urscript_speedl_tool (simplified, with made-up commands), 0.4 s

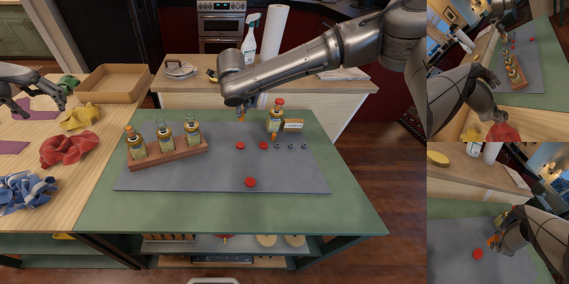R 113 409 555, -1 100 -1, 72 1 69, 6, tips 16 35 134, 17 66 135, 7 47 72, -11 45 64. L -478 295 409, 0 100 0, -85 0 -53, 67, tips 12 -9 134, 25 -93 136, 7 -93 135, -11 -43 71. Base. Head 0 46. Camera 600, 0 72 69, 100 0 0

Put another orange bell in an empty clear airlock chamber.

right: speedl(in_tool([0.131, -0.166, -0.085, 0.00, 0.00, 0.00]), a=5)
right: rq_move(255)
right: set_thumb([0.000, 0.000, 0.000])
right: set_index([0.000, 0.000, 0.000])
right: set_middle([0.000, 0.000, 0.000])
right: set_ring([0.000, 0.000, 0.000])
left: speedl(in_tool([0.000, 0.000, 0.000, 0.00, 0.00, 0.00]), a=5)
left: rq_move(88)
left: set_thumb([0.000, 0.000, 0.000])
left: set_index([0.000, 0.000, 0.000])
left: set_middle([0.000, 0.000, 0.000])
left: set_ring([0.000, 0.000, 0.000])
set_base([0.000, 0.000, 0.000])
set_head([0.00, 0.00])
